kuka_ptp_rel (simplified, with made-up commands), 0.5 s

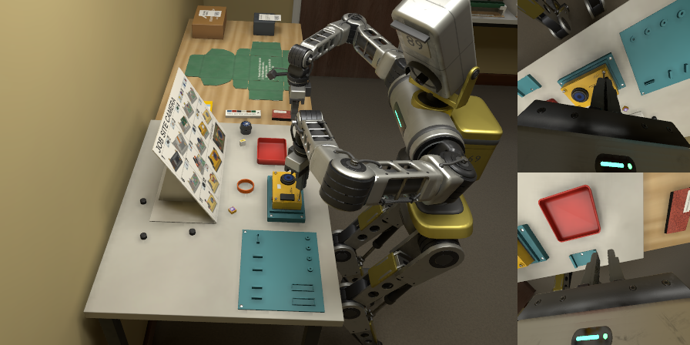R joints 103 69 -100 123 -85 89 -126, 360 -271 123, 0 0 -100, 0 -100 0, 16. L joints 109 29 -106 117 102 -77 -135, 351 70 121, -1 -1 -100, 64 77 -1, 2. Torso joints 377. Base. Camera 476 947 942, 0 -75 -67, -100 -3 4

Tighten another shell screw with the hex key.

R: PTP_REL {A1 -0.15, A2 -0.01, A3 -0.09, A4 -0.01, A5 -0.16, A6 -0.16, A7 -0.01}
L: PTP_REL {A1 5.02, A2 -5.58, A3 -2.31, A4 -2.72, A5 4.67, A6 2.71, A7 53.87}
L: GRIP(0.0)
SET_torso({t1 1.2})
